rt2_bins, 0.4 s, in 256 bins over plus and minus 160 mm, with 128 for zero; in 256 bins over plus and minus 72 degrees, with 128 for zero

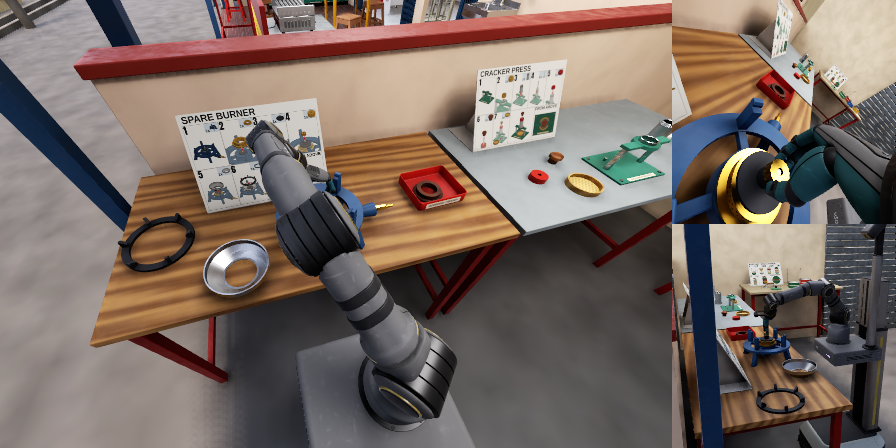R 518 47 964, 1 0 -100, -15 -99 -1, 22, tips 10 21 104, 18 56 105, 3 56 105. Base. Camera 14 140 1456, 61 -17 -77, -27 -96 0

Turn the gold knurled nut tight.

0 128 128 128 128 128 127 233 128 128 128 128 128 128 128 128 128 128 128 128
